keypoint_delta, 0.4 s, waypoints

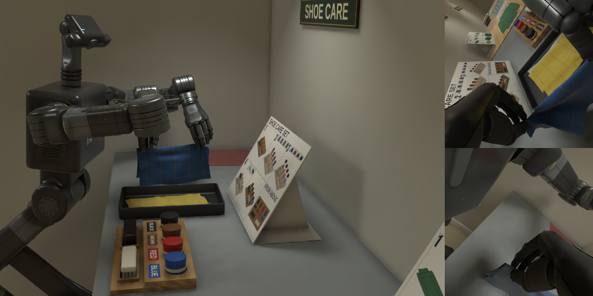R -269 447 1705, -1 100 3, -16 -3 99, 1, tips 15 40 125, 21 56 125, 4 55 125, -12 50 122, -28 52 109. L -78 442 1735, 29 96 3, -16 2 99, 1, tips 15 -40 124, 21 -55 125, 4 -57 126, -13 -51 122, -28 -53 109. Base. Camera 602, 0 25 97, 100 0 0

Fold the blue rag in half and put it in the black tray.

R497500495502500506503500498t500502499i500498499m500499500r500500500l500500500 L497500496503499495501499504t500500500i500501500m500501498r500500500l500499500 B500500500
